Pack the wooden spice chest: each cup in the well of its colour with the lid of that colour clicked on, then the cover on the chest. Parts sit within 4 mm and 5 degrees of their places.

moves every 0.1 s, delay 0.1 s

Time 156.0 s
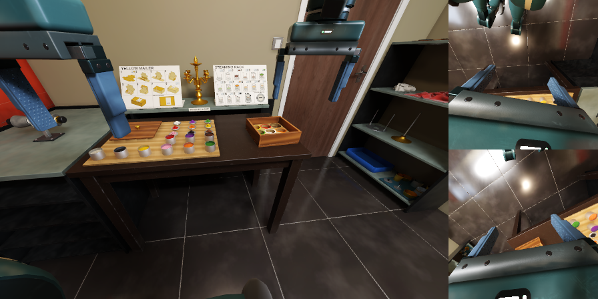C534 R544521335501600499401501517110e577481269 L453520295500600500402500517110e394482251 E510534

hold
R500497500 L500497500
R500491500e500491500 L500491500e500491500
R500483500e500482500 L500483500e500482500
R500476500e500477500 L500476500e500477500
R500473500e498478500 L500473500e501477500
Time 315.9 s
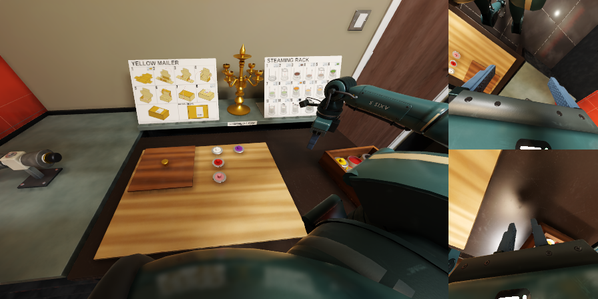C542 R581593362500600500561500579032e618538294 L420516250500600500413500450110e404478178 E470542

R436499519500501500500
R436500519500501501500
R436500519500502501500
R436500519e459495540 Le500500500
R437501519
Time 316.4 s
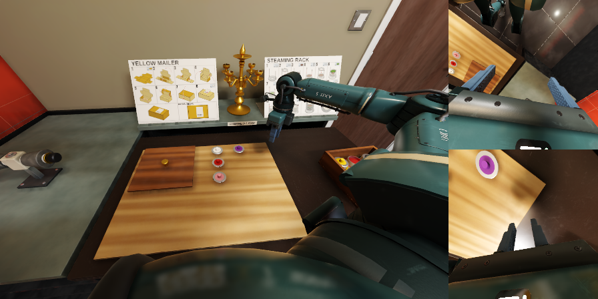C542 R547593372500600499563501578032e602537317 L420516250500600500413500450110e404478178 E470542

R440505518501501500500
R444512516
R457520513
R471528509
R486528504
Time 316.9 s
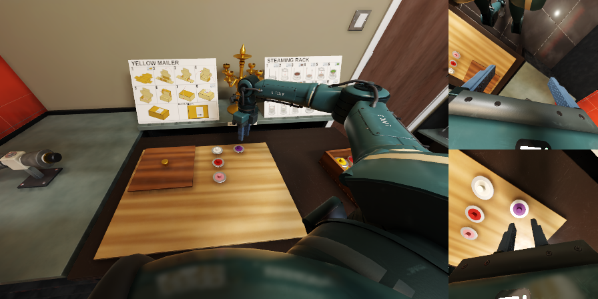C542 R519599380501600500564500577032e579537333 L420516250500600500413500450110e404478178 E470542

R495523502
R500513501
R501505500
hold
hold
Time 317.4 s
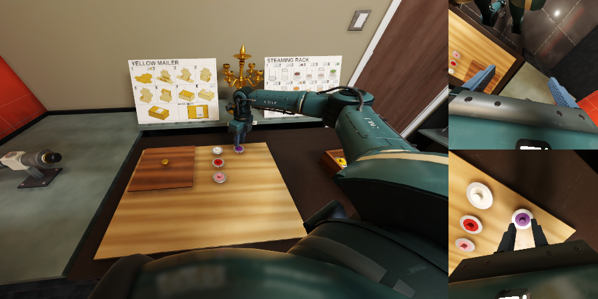C542 R517607381500600500564500577032e575540334 L420516250500600500413500450110e404478178 E470542

R500500500
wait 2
R500505499
R499509498
R499513498
R499513499
R500511500
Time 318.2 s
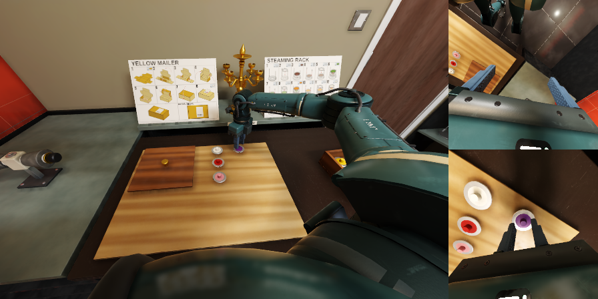C542 R516611380500600500564500577032e574542334 L420516250500600500413500450110e404478178 E470542

R500507500
hold
hold
hold
R500500500500501500468
hold
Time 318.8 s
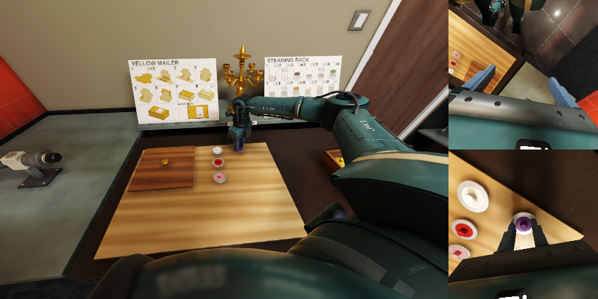C542 R516614380500600500564500577032e574543335 L420516250500600500413500450110e404478178 E470542

hold
hold
hold
hold
R500495500
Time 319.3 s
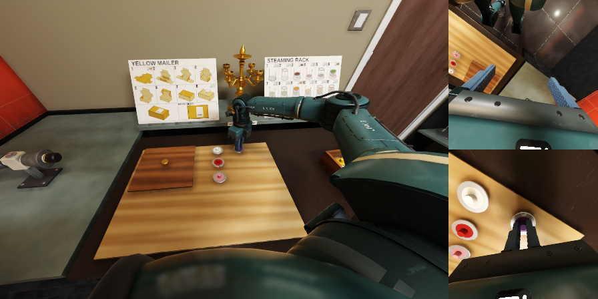C542 R516614380500600500565500576014e574543335 L420516250500600500413500450110e404478178 E470542

R500487500
R503475499
R509463496
R519458492500499500500
R532462487
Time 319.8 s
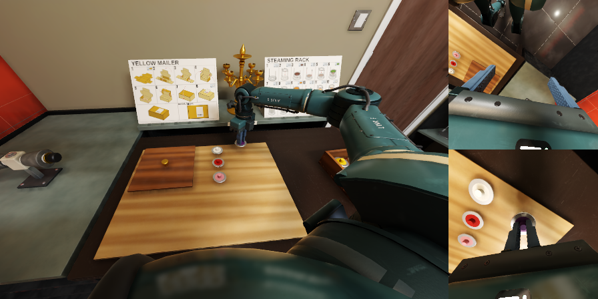C542 R519602379500600500564500577014e577539334 L420516250500600500413500450110e404478178 E470542

R546473482499499500500
R556484478
R562492475499499500500
R565497474
R565500474500499499500
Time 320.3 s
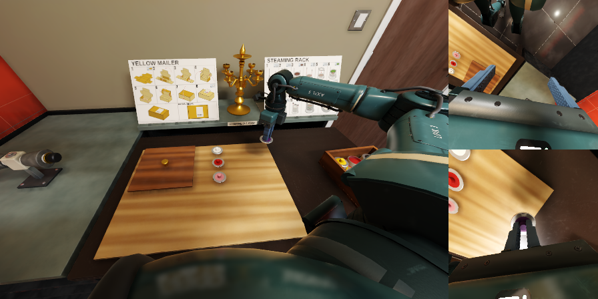C542 R546591368500600500563500578014e599536320 L420516250500600500413500450110e404478178 E470542

R565501474500499499500
R565501474
R565500474499499500500e527506449 Le500500500
R564500474
R564501474500499500500
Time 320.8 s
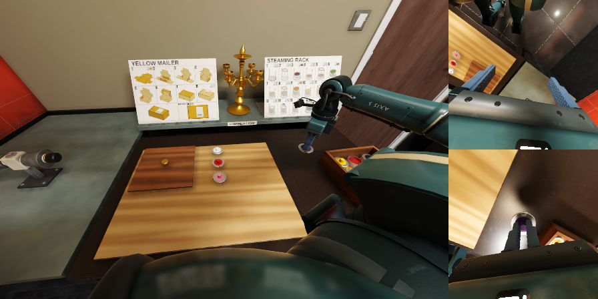C542 R580591355500600500561500579014e618538293 L420516250500600500413500450110e404478178 E470542

R565501474500499499500
R565500474500498499500e508503458
R565500474e505505461
R564500474500499500500e503503465
R564500474e501501471
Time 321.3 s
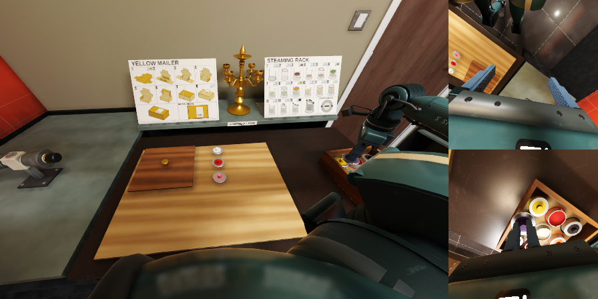C542 R614591341500600500560500580014e624540269 L420516250500600500413500450110e404479178 E470542

R564500474500499500500e500501477
R562501475e500500484
R559503476500499499500e500499490
R548508480e500502495
R534516486500499499500
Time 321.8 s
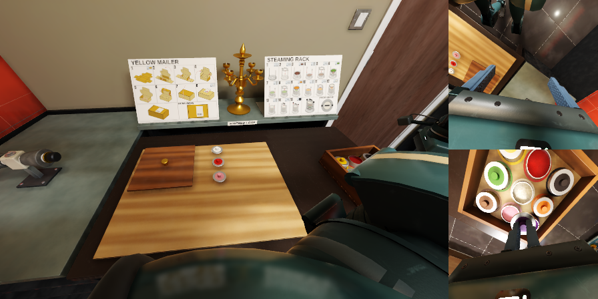C542 R647591328499600500559500581014e625540257 L421516250500600500413500450110e404479178 E470542

R520522493
R508522498
R501516501
R499507501
hold
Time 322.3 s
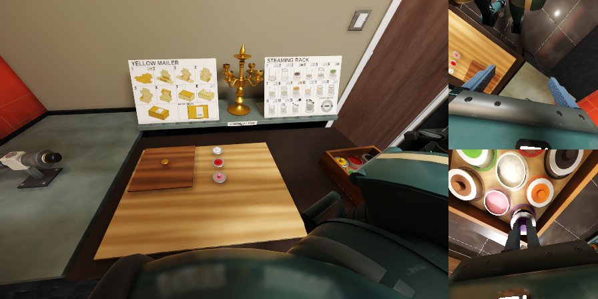C542 R654601326500600500558500581014e624542257 L420516250500600500413500450110e404479178 E470542

hold
R500500500
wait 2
R500503501
R500506501
R500509501
R500511500
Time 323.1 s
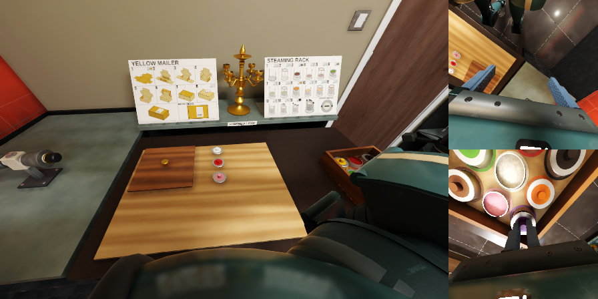C542 R654603326500600500558500581014e624543257 L420516250500600500413500450110e404478178 E470542

R500513500
R500514500
R500515500e500507503
R500518500e499508500
R500518500
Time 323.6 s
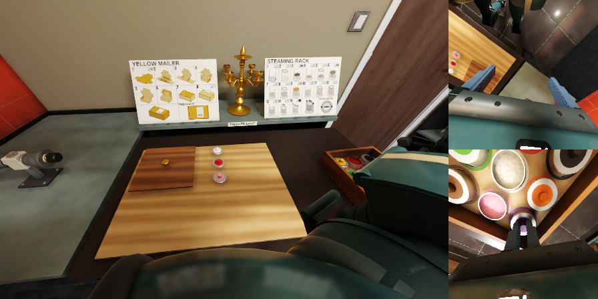C542 R655607327501600500558499581014e625544258 L421517250500600501413501450110e405479179 E470542

R500517500
R500510500
R500504500
R500503500
hold
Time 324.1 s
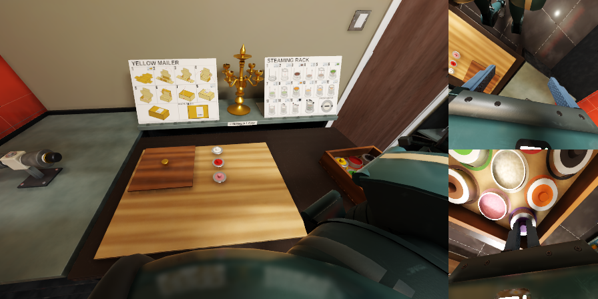C542 R654606326500600500558500581014e624544258 L420516250500600500413500450110e404478178 E470542

hold
hold
R500501500
hold
hold
hold
R500500500
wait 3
R500500500500500500518
hold
hold
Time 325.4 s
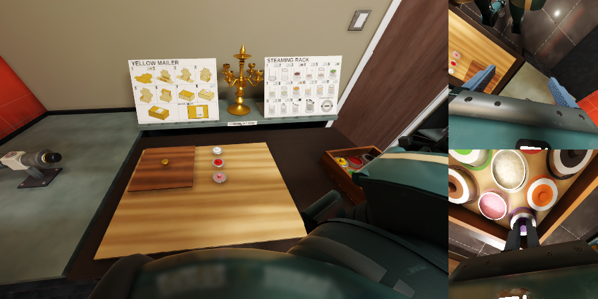C542 R654606326500600500558500581015e624544257 L420516250500600500413500450110e404478178 E470542

hold
R500499500
R500493500
R499484500
R495475500
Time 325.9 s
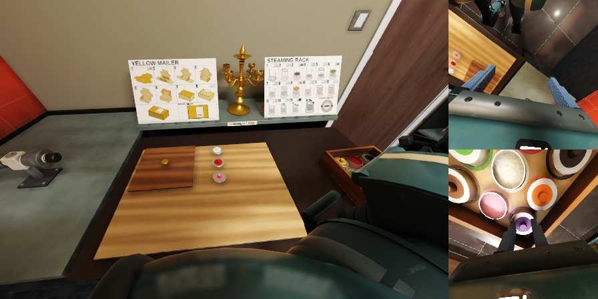C542 R654605326500600500558500581032e624543257 L420516250500600500413500450110e404478178 E470542

R488472501
R473477503e500495494
R457485504e499501491
R444492505500501500500e499503492
R436497507e500500498
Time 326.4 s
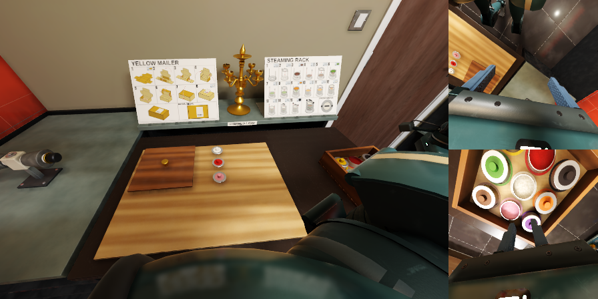C542 R643594327500600500558500581032e624541254 L420516250500600500413500450110e404478178 E470542

R432500507499501501500e500500503
R431501507499501501500e501501510 Le500499500
R432500507500501501500e501501517
R431501506500501500500e501503523
R431499507
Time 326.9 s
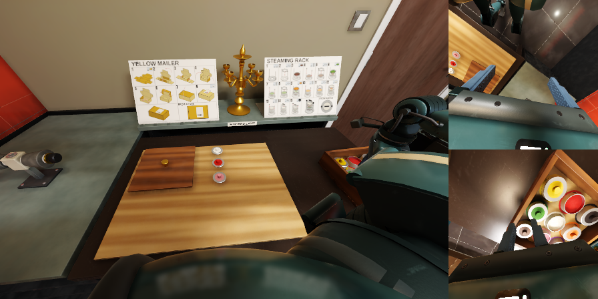C542 R608593330500600499560500580032e624541257 L420517250500600500413500450110e404479178 E470542

R431501507500501501500
R432501507
R431501507500501501500e493498551
R431500507e487499558
R431499507500502501500
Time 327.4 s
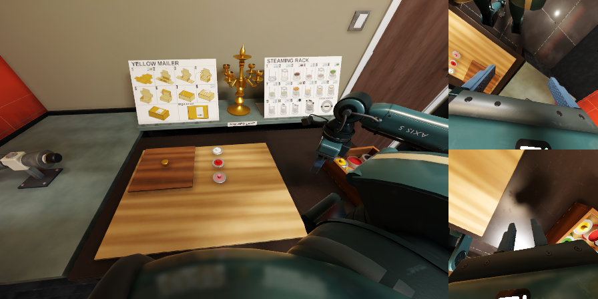C542 R572593333501600500561500579032e623539278 L420517250500600500413500450110e404479178 E470542

R431499507
R432500506
R431500506500501501500
R432500506e451494557
R431500506500501500500e444494553
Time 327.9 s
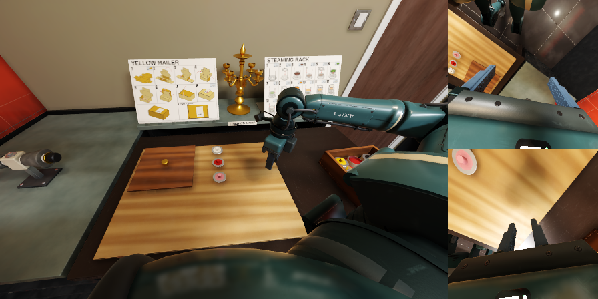C542 R536593336500600500562500578032e607536311 L420516250500600500413500450110e404478178 E470542

R432501506e440494546
R436506506500501501500e443497536
R443513506
R458523504501501501500
R472529502
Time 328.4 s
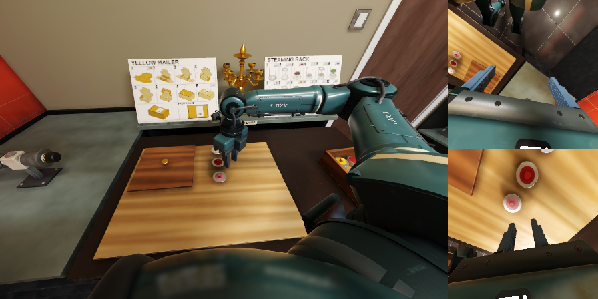C542 R502595339500600499564500577032e577534334 L420516250500600500413500450110e404478178 E470542

R487528501
R496521501
R500511501500500500500
hold
hold
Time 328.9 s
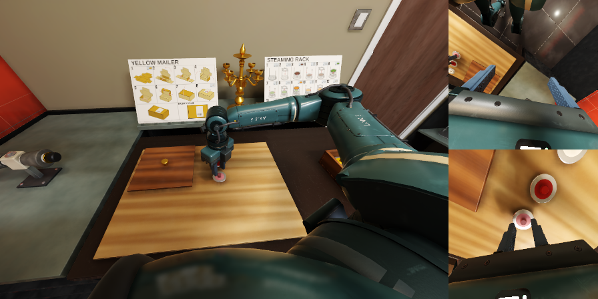C542 R495607339500600500564500576032e569539336 L420516250500600500413500450110e404478178 E470542

hold
hold
R501505499
R502509497
R502513497
R501513499
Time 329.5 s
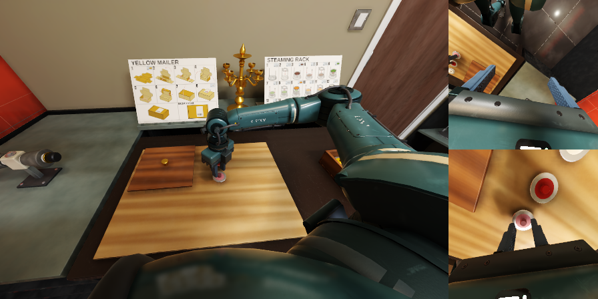C542 R495609339500600500564500577032e569540336 L420516250500600500413500450110e404478178 E470542

R500511500
R500506500
R500502500
hold
hold
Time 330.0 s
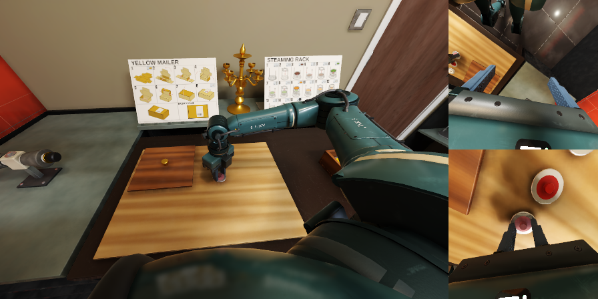C542 R495613339500600500564500577032e569542336 L420516250500600500413500450110e404478178 E470542

R500500500500500500468
hold
hold
hold
hold
hold
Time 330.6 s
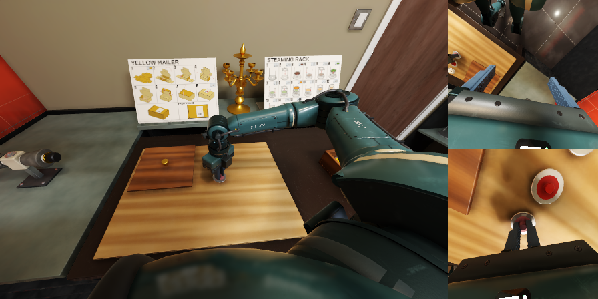C542 R495613339500600500564500577014e569542336 L420516250500600500413500450110e404478178 E470542

R500496500
R501488500
R504476499
R508465498
R519460498
R533463497500499500500
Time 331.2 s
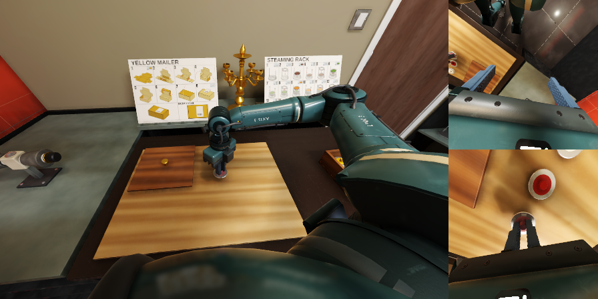C542 R497604338500600500564500577014e572538336 L420516250500600500413500450110e404478178 E470542

R547472495e545488478
R558483493
R565492492499499499500
R568498492
R568499493500499500500
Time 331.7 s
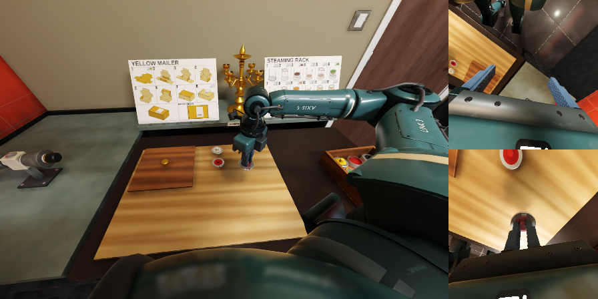C542 R522592336500600500563500577014e596535322 L420516250500600500413500450110e404478178 E470542

R568500493500498500500
R568501492
R568501492500499499500e530510433
R568500492
R568500492500499499500
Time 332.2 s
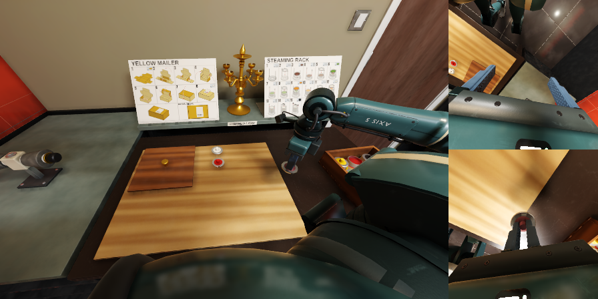C542 R558591332499600500561500579014e620539289 L420516250500600500413500450110e404478178 E470542

R568500492
R568500492499499499500e504504451
R568500492e501504457
R567500492500498499500e499502463
R567500492e498500470
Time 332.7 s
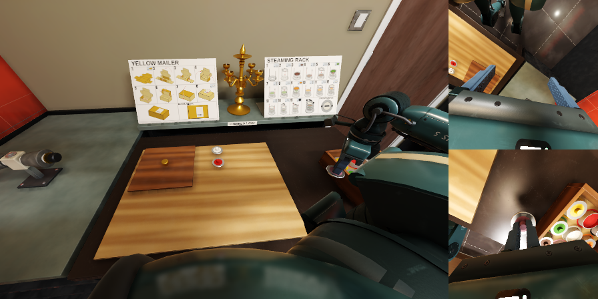C542 R594591328500600499560501580014e625541260 L420516250500600500413500450110e404478178 E470542

R567500492e497502480
R565501493500499500500
R560504493
R550510494500499499500
R535516497500499499500e500504500
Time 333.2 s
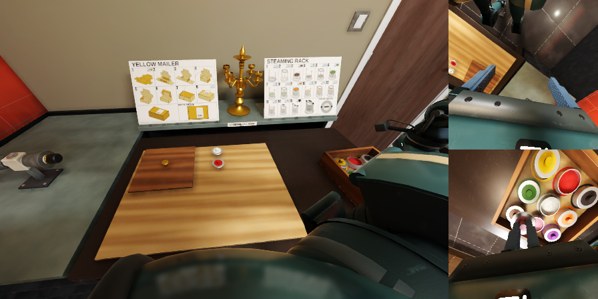C542 R628593324499600499559501581014e623542249 L420517250500600500413500450110e404479178 E470542

R519521499e500507502
R507521501e500506502
R501515501e500504502
R500508501
hold
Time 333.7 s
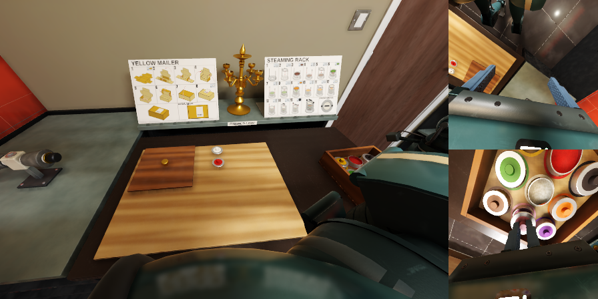C542 R638601323500600499558501582014e623544249 L420516250500600500413500450110e404478178 E470542

hold
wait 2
R499502501
R498505501
R499508501
R499510500
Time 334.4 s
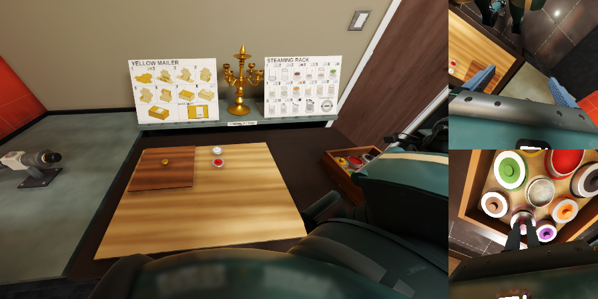C542 R638603323500600499558500582014e623544250 L420516250500600500413500450110e404478178 E470542

R500513500
R500515500
R501516500
R500519500
hold
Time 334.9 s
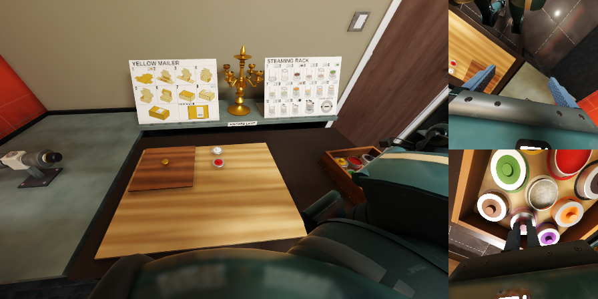C542 R638607324500600500558500582014e624545251 L421517250500600501413501450110e405479179 E470542

hold
R501510500
R501504500e499505497
R500503500e499504497
hold
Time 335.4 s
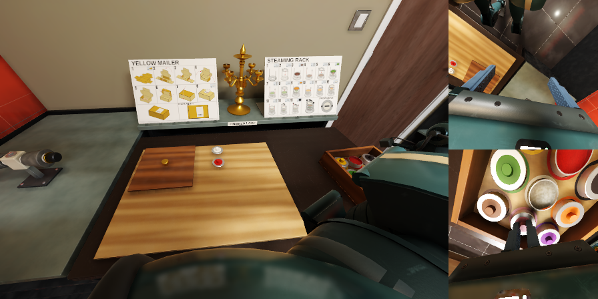C542 R638606323500600500558500581014e623545250 L420516250500600500413500450110e404478178 E470542

hold
hold
R500501500500500500500
hold
hold
hold
R500500500
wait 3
R500500500500500500518
hold
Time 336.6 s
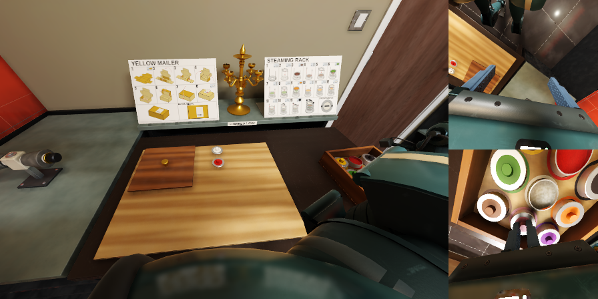C542 R638606323500600500558500581014e623545250 L420516250500600500413500450110e404478178 E470542

hold
hold
hold
R500496500
R500489500
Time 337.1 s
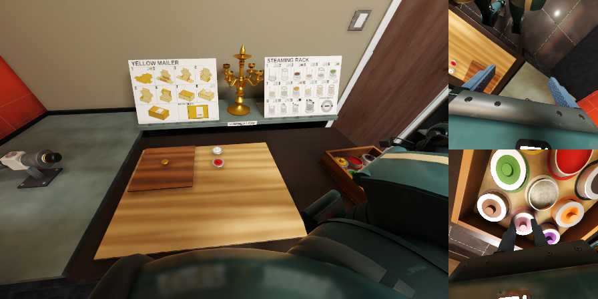C542 R638606323500600500558500581032e623545250 L420516250500600500413500450110e404478178 E470542

R497480501
R492472502
R480473505e501495503
R464481509e501499506
R449490513e501502511
